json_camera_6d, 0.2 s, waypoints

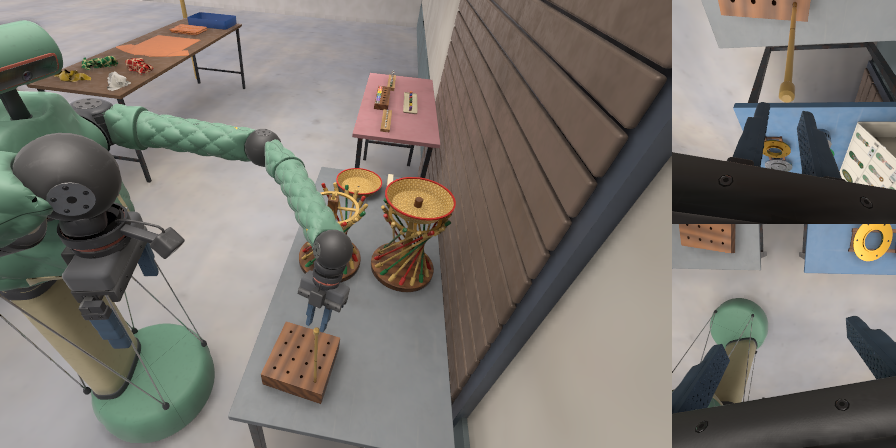R -282 109 493, -6 75 66, 8 66 -75, 110. L -47 243 861, -20 90 39, 89 33 -31, 28. Base. Camera 1868, 5 -75 -66
{"right": {"position": [-0.282, 0.109, 0.493], "rotation": [0.995, -0.012, 0.100, 0.083, 0.661, -0.746], "gripper": 0.110}, "left": {"position": [-0.047, 0.243, 0.861], "rotation": [0.403, -0.289, 0.869, 0.894, 0.329, -0.305], "gripper": 0.028}, "base": [0.000, 0.000, 0.000]}

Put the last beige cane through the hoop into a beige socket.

{"right": {"position": [-0.282, 0.109, 0.493], "rotation": [0.995, -0.012, 0.100, 0.083, 0.661, -0.745], "gripper": 0.110}, "left": {"position": [-0.048, 0.256, 0.872], "rotation": [0.403, -0.289, 0.868, 0.894, 0.328, -0.305], "gripper": 0.028}, "base": [0.000, 0.000, 0.000]}
